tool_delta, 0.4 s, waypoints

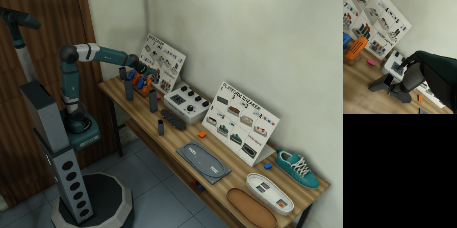R -144 1156 1615, 1 100 -2, 84 0 55, 36, tips 15 12 125, 16 82 125, 7 43 74. Base. Camera 1370, -1 66 76, 100 2 0

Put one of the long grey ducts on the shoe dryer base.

R500500559500500500499t500500500i500500500m500500500 B500500500
